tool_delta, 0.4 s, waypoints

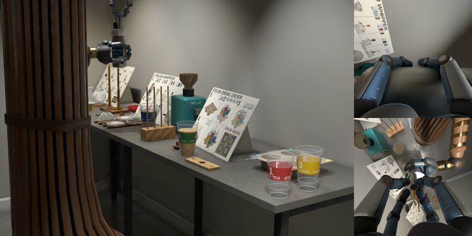R -295 -17 2765, 0 100 1, -78 -1 62, 28, tips 0 -24 178, 23 0 178, 0 24 178, -24 0 179. L -260 183 2801, 95 -2 31, -23 -70 67, 35, tips 0 32 175, 21 6 170, -5 -23 170, -22 -8 170. Base. Camera 604, 0 19 98, 100 -1 0

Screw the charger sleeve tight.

R501500501500500414500t500500500i501499500m500500500r500500500 L499500499501501500486t498481491i483490492m508518492r518511492 B500500500
